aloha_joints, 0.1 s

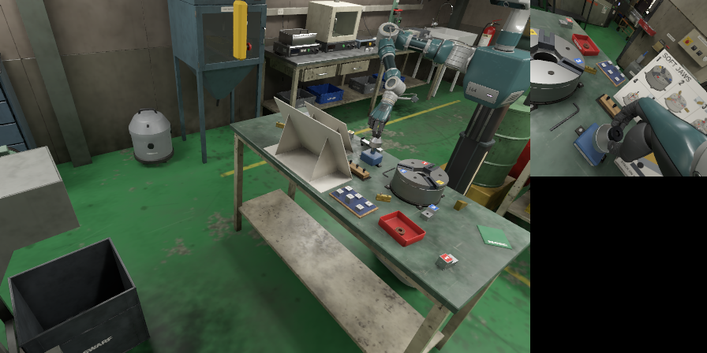R joints 107 60 -134 125 -138 39 -112, 470 -157 971, -1 1 -100, 93 38 -1, 23, tips 15 26 125, 24 63 126, 7 64 126, -10 41 66, -21 39 60. Torso joints 782. Base. Camera 1586 724 1618, -42 -70 -58, -88 47 6
[1.873, 1.042, -2.338, 2.177, -2.414, 0.680, -1.958, 0.24, 0.015, 0.026, 0.125, 0.024, 0.063, 0.126, 0.007, 0.064, 0.126, -0.010, 0.041, 0.066, -0.021, 0.039, 0.060, 0.782, 0.000, 0.000, 0.000]

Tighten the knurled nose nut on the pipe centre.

[1.759, 1.008, -2.198, 2.229, -2.493, 0.986, -1.623, 0.08, 0.016, 0.036, 0.123, 0.024, 0.059, 0.126, 0.006, 0.061, 0.124, -0.010, 0.040, 0.065, -0.022, 0.039, 0.059, 0.780, 0.000, 0.000, 0.000]
